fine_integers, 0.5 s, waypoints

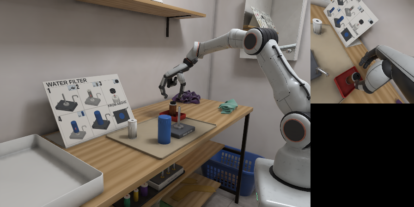R 632 -416 966, 0 0 -100, 98 19 0, 58, tips 21 27 177, 34 106 178, 9 106 178, -14 59 83, -31 57 76. Base. Camera 283 806 1240, 34 -91 -25, -94 -35 2
63231,-41569,96611,20018,24202,-76,5801,2142,2651,17651,3382,10560,17799,926,10604,17784,-1402,5902,8312,-3125,5740,7552,0,0,0

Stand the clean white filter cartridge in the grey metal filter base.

65903,-31387,99173,20032,24240,-93,6210,2154,2469,17650,3380,10774,17799,923,10814,17783,-1400,5594,9142,-2970,5522,8372,-3,7,0
